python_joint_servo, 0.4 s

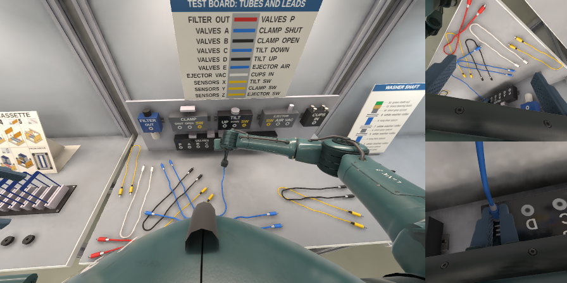R joints 65 23 -91 82 33 -63 74, 592 -88 66, 59 0 -81, -1 100 -1, 11. L joints 93 117 -84 122 112 -85 -56, 266 437 283, 19 -33 -92, 88 47 2, 110. Torso joints 500. Base. Head -3 45. Camera 110 -4 590, 71 -4 -71, -5 -100 0
right.servo_j([1.138, 0.407, -1.589, 1.432, 0.575, -1.095, 1.290])
right.gripper.move(0.011)
left.servo_j([1.624, 2.035, -1.461, 2.132, 1.951, -1.483, -0.979])
left.gripper.move(0.110)
torso.move(0.500)
base.move(0.000, 0.000, 0.000)
head.move(-0.051, 0.785)

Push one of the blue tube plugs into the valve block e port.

right.servo_j([1.137, 0.403, -1.591, 1.436, 0.558, -1.107, 1.304])
right.gripper.move(0.028)
left.servo_j([1.624, 2.033, -1.460, 2.131, 1.951, -1.483, -0.978])
head.move(-0.053, 0.784)
